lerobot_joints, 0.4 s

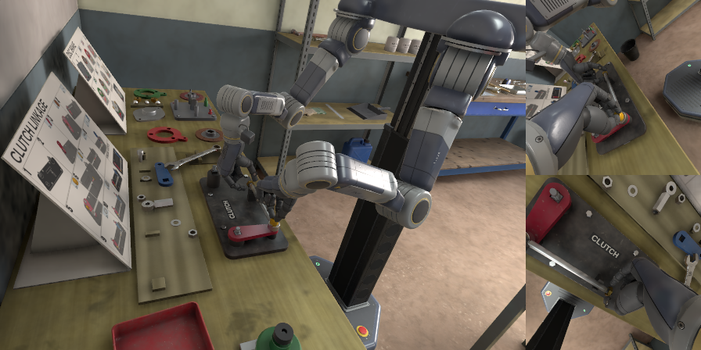R joints -11 41 -25 66 20 -108 36, 439 2 43, -68 2 -73, 73 -1 -68, 14, tips 15 26 124, 16 67 126, 6 44 70, -10 41 63, -22 40 58. L joints 34 28 -27 87 54 -110 -81, 434 184 71, 1 -2 -100, 2 100 -2, 0, tips 15 -41 123, 24 -55 126, 6 -53 122, -10 -41 60, -22 -41 54. Torso joints 660. Base. Camera 743 694 527, -38 -77 -51, -92 36 15
{"right_j1.pos": -11.3, "right_j2.pos": 40.9, "right_j3.pos": -24.5, "right_j4.pos": 65.8, "right_j5.pos": 20.1, "right_j6.pos": -107.9, "right_j7.pos": 36.4, "right_grip.pos": 14, "right_thumb_x.pos": 15.2, "right_thumb_y.pos": 26.5, "right_thumb_z.pos": 124.3, "right_index_x.pos": 15.6, "right_index_y.pos": 66.7, "right_index_z.pos": 125.6, "right_middle_x.pos": 6.4, "right_middle_y.pos": 43.8, "right_middle_z.pos": 70.1, "right_ring_x.pos": -9.8, "right_ring_y.pos": 41.3, "right_ring_z.pos": 63.4, "right_little_x.pos": -21.7, "right_little_y.pos": 39.7, "right_little_z.pos": 57.6, "left_j1.pos": 33.8, "left_j2.pos": 27.6, "left_j3.pos": -27.4, "left_j4.pos": 86.9, "left_j5.pos": 54.2, "left_j6.pos": -109.5, "left_j7.pos": -80.6, "left_grip.pos": 0, "left_thumb_x.pos": 14.6, "left_thumb_y.pos": -41.1, "left_thumb_z.pos": 122.7, "left_index_x.pos": 24.0, "left_index_y.pos": -55.1, "left_index_z.pos": 125.8, "left_middle_x.pos": 5.7, "left_middle_y.pos": -53.3, "left_middle_z.pos": 121.7, "left_ring_x.pos": -10.0, "left_ring_y.pos": -41.2, "left_ring_z.pos": 60.0, "left_little_x.pos": -21.8, "left_little_y.pos": -40.7, "left_little_z.pos": 54.0, "t1.pos": 660.2, "forward.pos": 0.0, "left.pos": 0.0, "turn_left.pos": 0.0}

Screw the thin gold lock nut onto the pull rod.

{"right_j1.pos": -8.6, "right_j2.pos": 34.5, "right_j3.pos": -30.1, "right_j4.pos": 78.9, "right_j5.pos": 13.2, "right_j6.pos": -103.5, "right_j7.pos": 39.8, "right_grip.pos": 14, "right_thumb_x.pos": 15.0, "right_thumb_y.pos": 26.2, "right_thumb_z.pos": 124.1, "right_index_x.pos": 15.7, "right_index_y.pos": 67.0, "right_index_z.pos": 125.5, "right_middle_x.pos": 6.5, "right_middle_y.pos": 44.0, "right_middle_z.pos": 72.8, "right_ring_x.pos": -9.8, "right_ring_y.pos": 41.1, "right_ring_z.pos": 66.0, "right_little_x.pos": -21.2, "right_little_y.pos": 39.4, "right_little_z.pos": 58.6, "left_j1.pos": 33.8, "left_j2.pos": 27.3, "left_j3.pos": -27.6, "left_j4.pos": 85.9, "left_j5.pos": 53.7, "left_j6.pos": -108.9, "left_j7.pos": -81.3, "left_grip.pos": 0, "left_thumb_x.pos": 16.1, "left_thumb_y.pos": -43.8, "left_thumb_z.pos": 122.4, "left_index_x.pos": 23.1, "left_index_y.pos": -51.0, "left_index_z.pos": 124.3, "left_middle_x.pos": 6.1, "left_middle_y.pos": -56.2, "left_middle_z.pos": 124.6, "left_ring_x.pos": -10.1, "left_ring_y.pos": -41.2, "left_ring_z.pos": 60.2, "left_little_x.pos": -21.4, "left_little_y.pos": -40.8, "left_little_z.pos": 54.0, "t1.pos": 658.9, "forward.pos": -0.1, "left.pos": 0.0, "turn_left.pos": 0.0}
